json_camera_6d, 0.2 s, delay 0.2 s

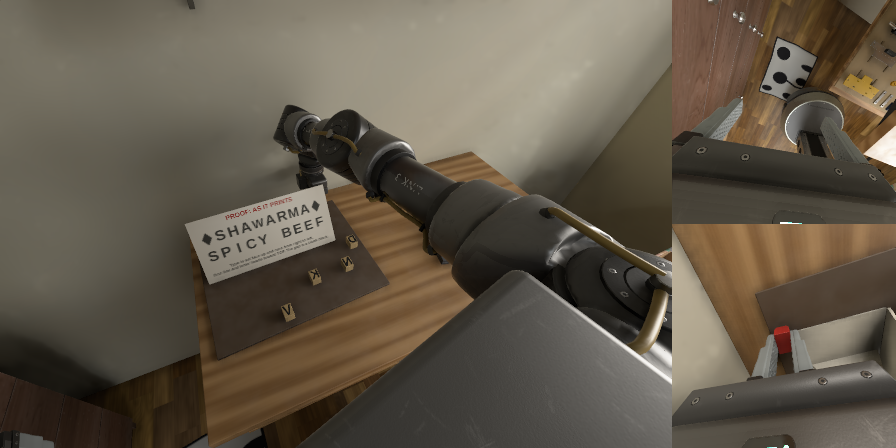R -63 -61 874, 2 71 70, 38 65 -66, 19. L -483 361 402, 0 68 73, 82 -42 39, 110. Base. Head -35 47. Camera 629, 0 -68 -73
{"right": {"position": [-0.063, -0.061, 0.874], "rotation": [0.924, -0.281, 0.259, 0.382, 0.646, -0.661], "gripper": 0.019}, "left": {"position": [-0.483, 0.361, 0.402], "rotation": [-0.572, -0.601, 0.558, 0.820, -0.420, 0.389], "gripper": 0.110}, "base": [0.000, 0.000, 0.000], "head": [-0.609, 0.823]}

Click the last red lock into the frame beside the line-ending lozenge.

{"right": {"position": [-0.040, -0.082, 0.867], "rotation": [0.924, -0.281, 0.259, 0.382, 0.645, -0.661], "gripper": 0.011}, "left": {"position": [-0.483, 0.360, 0.402], "rotation": [-0.572, -0.601, 0.558, 0.820, -0.420, 0.389], "gripper": 0.110}, "base": [0.000, 0.000, 0.000], "head": [-0.609, 0.823]}
